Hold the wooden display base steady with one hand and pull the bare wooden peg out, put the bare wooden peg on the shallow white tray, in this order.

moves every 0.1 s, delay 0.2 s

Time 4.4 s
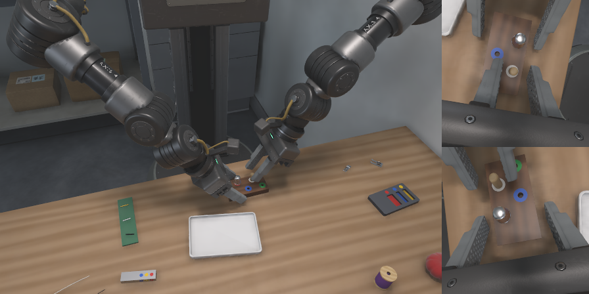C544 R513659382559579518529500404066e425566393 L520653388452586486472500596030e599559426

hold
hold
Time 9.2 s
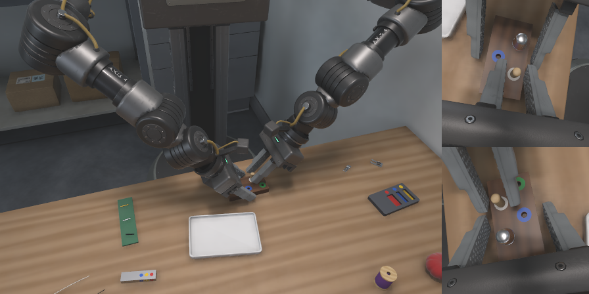C544 R518660384561577519529501404063e428569394 L520655387441579482471500596022e605566430

hold
hold
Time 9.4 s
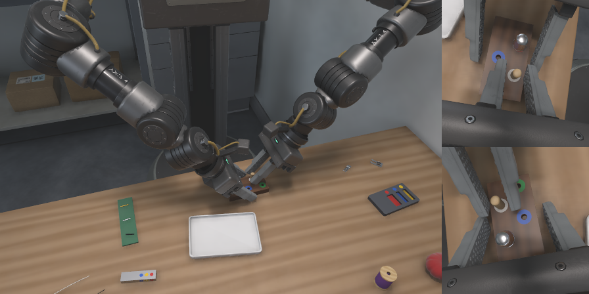C544 R519660384561577519529501404063e428570394 L520655387441579482471500596022e605567430

R500500500500500500469 L499500500500500500478
hold
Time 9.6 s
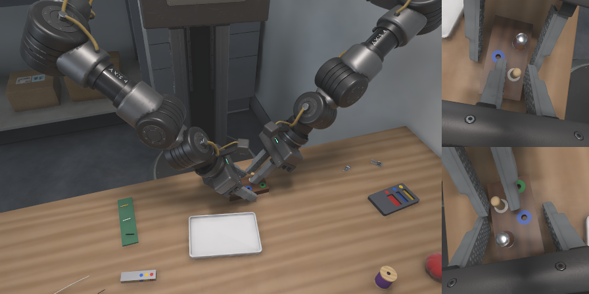C544 R519660384562576519529501404063e428570394 L520655387441579482471500596022e605567430

hold
hold
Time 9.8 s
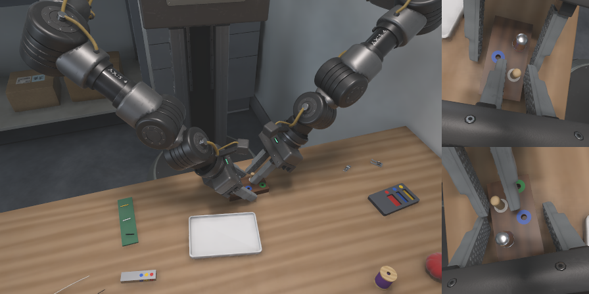C544 R519660384562576519529501404063e428570394 L520655387441579482471500596022e605567430

hold
hold
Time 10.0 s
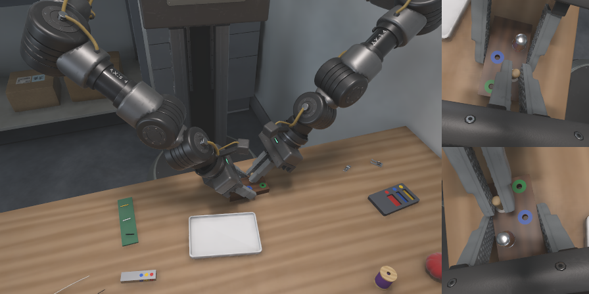C544 R519660384561576519529501404050e428570394 L520655387441579482471500596009e605567430

hold
hold
